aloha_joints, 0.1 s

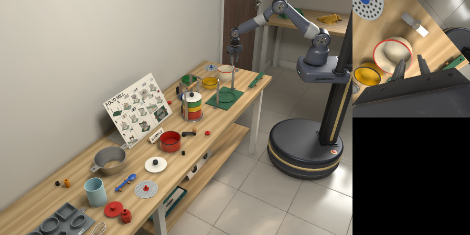R joints 6 59 61 0 60 54, 630 -57 122, 0 0 -100, -86 -51 0, 35. Torso joints 571. Base. Camera 688 2139 1182, 15 -80 -59, -99 -15 -5
[0.100, 1.025, 1.072, -0.002, 1.043, 0.939, 0.32, 0.571, 0.000, 0.000, 0.000]

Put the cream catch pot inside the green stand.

[0.100, 1.039, 1.072, -0.002, 1.028, 0.940, 0.32, 0.571, 0.000, 0.000, 0.000]
